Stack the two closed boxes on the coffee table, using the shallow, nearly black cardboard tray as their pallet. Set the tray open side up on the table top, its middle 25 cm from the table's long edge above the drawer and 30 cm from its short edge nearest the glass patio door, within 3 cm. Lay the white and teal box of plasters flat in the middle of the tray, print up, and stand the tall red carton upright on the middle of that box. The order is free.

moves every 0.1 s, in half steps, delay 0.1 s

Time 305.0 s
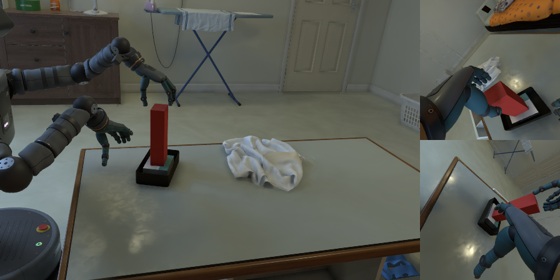C523 R435629507526597500508498600096t515467610i521626610m504627612r487628608l470623586e398605426 L461594549514599500402514511074t515498624i521408626m504409626r487408621l473411609e384584588

L414468506
L414482506
L420490506e474498539
L428492506e476496533
L448494503
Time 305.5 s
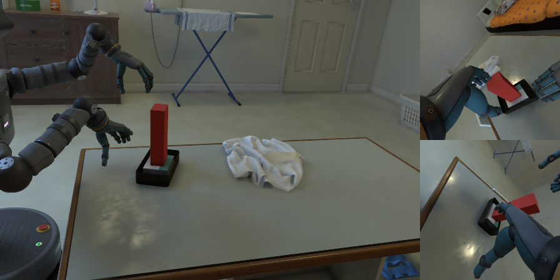C523 R435629507526597500508498600096t515467610i521626610m504627612r487628608l470623586e398605426 L439587551515599500402515510074t515498624i521408626m504409626r487408621l473411609e377583599

L476498501
hold
L498500500
hold
hold
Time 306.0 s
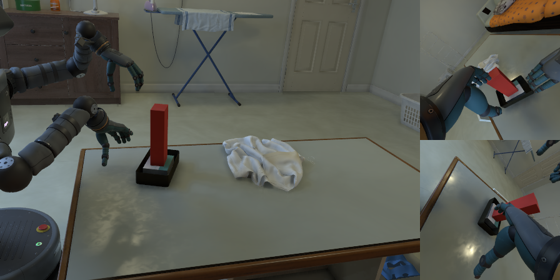C523 R435629507526597500508498600096t515467610i521626610m504627612r487628608l470623586e398605426 L435587551514599500402514510074t515498624i521408626m504409626r487408621l473410609e377583600

hold
hold
hold
hold
hold
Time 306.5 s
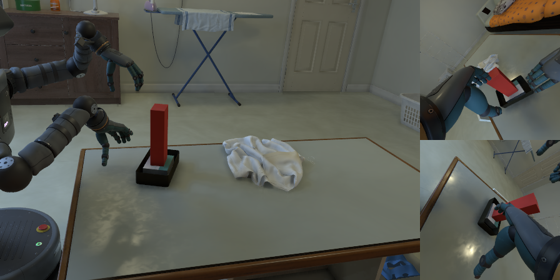C523 R435629507526597500508498600096t515467610i521626610m504627612r487628608l470623586e398605426 L435587551514599500402514511074t515498624i521408626m504409626r487408621l473410609e377583600

hold
hold
hold
hold
hold
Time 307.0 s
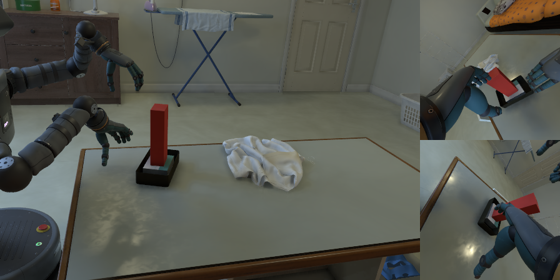C523 R435629507526597500508498600096t515467610i521626610m504627612r487628608l470623586e398605426 L435587551514599500402514511074t515498624i521408626m504409626r487408621l473410609e377583600

done
